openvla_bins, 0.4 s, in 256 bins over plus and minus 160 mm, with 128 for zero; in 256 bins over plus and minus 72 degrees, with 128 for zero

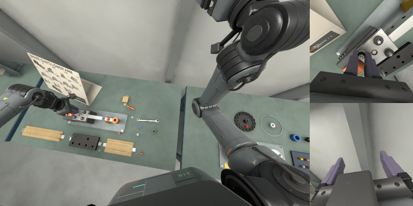R 154 -303 261, -21 -88 44, 98 -20 6, 94. L -534 50 695, 0 31 95, 43 86 -28, 20. Base. Camera 823, 0 -31 -95

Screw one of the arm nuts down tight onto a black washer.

128 128 128 128 128 128 255 128 128 128 128 105 57 52 128 128 128
